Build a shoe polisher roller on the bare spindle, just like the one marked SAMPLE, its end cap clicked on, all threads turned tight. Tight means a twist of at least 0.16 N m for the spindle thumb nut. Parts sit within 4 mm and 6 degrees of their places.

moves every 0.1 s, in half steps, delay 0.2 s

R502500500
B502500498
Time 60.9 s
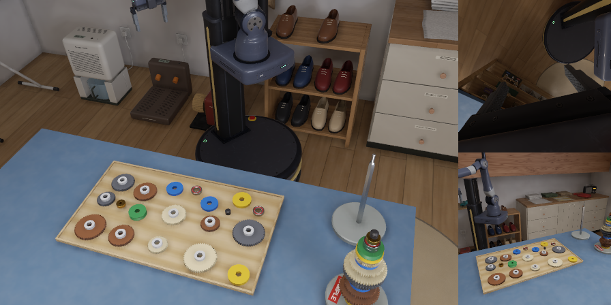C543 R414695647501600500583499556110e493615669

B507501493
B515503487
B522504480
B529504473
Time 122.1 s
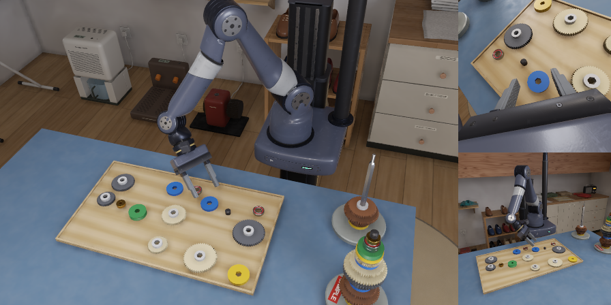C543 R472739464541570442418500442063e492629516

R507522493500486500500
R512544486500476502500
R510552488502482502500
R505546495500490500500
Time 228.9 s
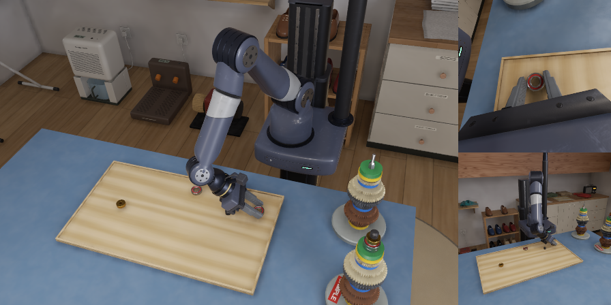C543 R512751454571570495492500400034e498638489

R502452502
R516420497
R539404493
R561404489
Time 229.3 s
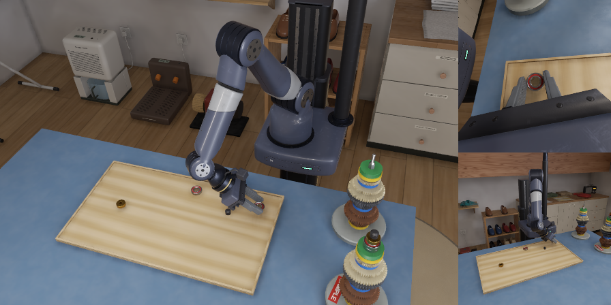C543 R512744454570571494492501400034e501635492

R573408487
R576412484
R578412484
R578412484
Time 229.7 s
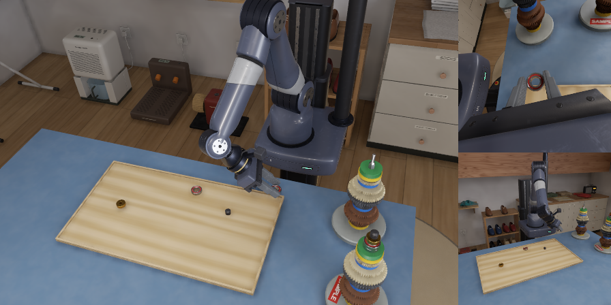C543 R526723451570571495492501400034e516623502

R576414484498500498500
R576412484
R576410482
R576412482
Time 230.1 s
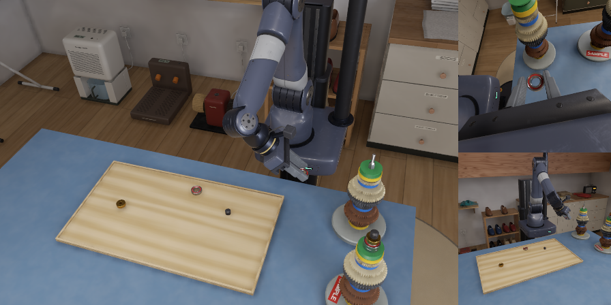C543 R543703447570572495492500400034e530616513

R576414484
R569422486499500496500
R553438489
R533462492
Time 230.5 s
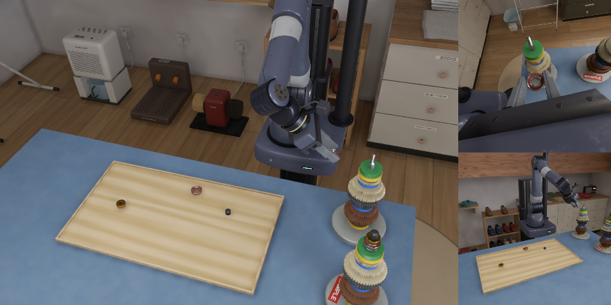C543 R560684444570572495492500400034e537613523

R514486498
hold
hold
hold
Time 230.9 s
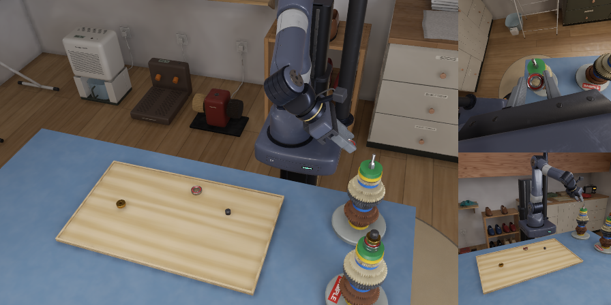C543 R566677442571571494492500400034e539613526

hold
hold
R496502501
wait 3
R535504500
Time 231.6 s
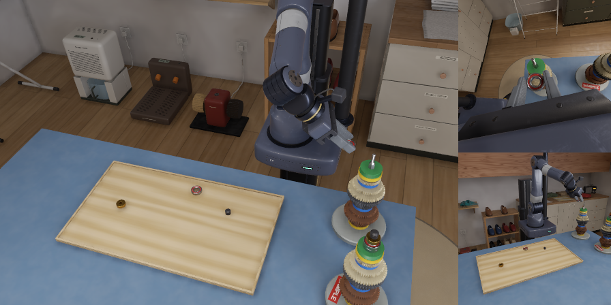C543 R565677442571571494492500400034e539613526

R569506498
R577518497
R562530497500500500500
R536544498
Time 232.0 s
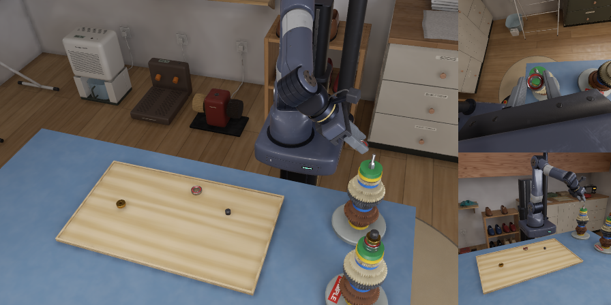C543 R575678442570571495492500400034e540613526

R512556500
R500558500
R498550500
R498536502
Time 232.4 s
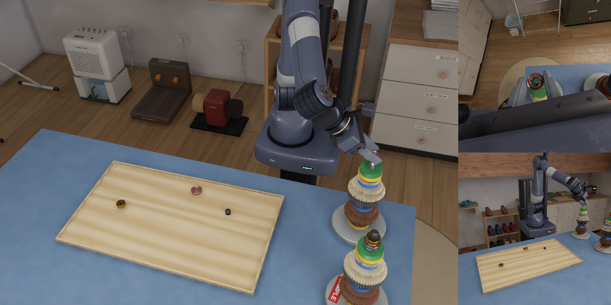C543 R582688441570571495492500400034e541613522

R498522502
hold
R498506502
hold
